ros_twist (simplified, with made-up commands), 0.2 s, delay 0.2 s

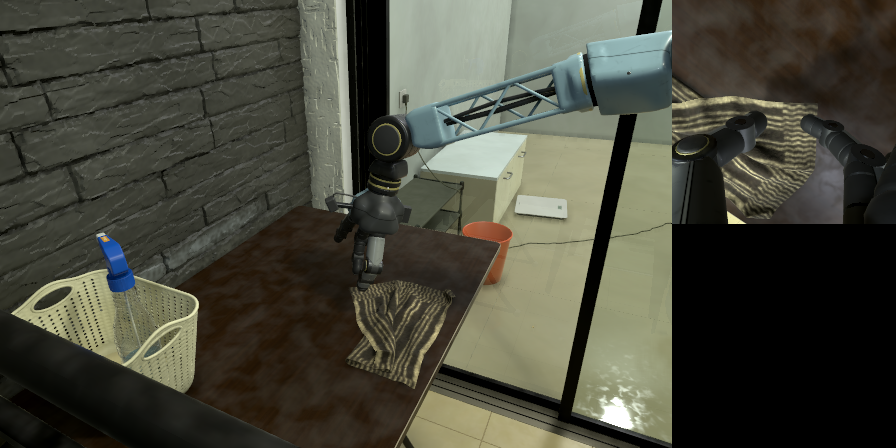R 1017 -170 794, 20 16 -97, 61 -79 -1, 36, tips 0 -31 176, 30 125 157, 0 29 178, -30 124 157. Camera 632 565 1299, 46 -78 -43, -87 -49 -5

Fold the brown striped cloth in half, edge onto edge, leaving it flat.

twist: {linear: {x: 0.000, y: 0.000, z: 0.000}, angular: {x: 0.00, y: 0.00, z: 0.00}}
gripper: {position: 0.036}
thumb: {thumb_x: 0.000, thumb_y: 0.000, thumb_z: 0.000}
index: {index_x: 0.000, index_y: 0.000, index_z: 0.000}
middle: {middle_x: 0.000, middle_y: 0.000, middle_z: 0.000}
ring: {ring_x: 0.000, ring_y: 0.000, ring_z: 0.000}
